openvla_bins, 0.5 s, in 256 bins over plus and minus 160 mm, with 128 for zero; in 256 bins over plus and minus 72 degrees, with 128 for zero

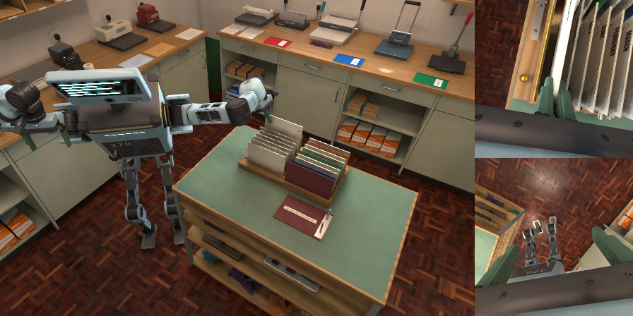R -670 -46 1113, 0 72 69, -99 11 -11, 110. L 174 -198 1611, 41 82 41, -55 58 -60, 4. Base. Camera 1166, 0 -72 -69

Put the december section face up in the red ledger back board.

128 128 128 128 128 128 255 127 95 97 128 128 128 0 128 128 128
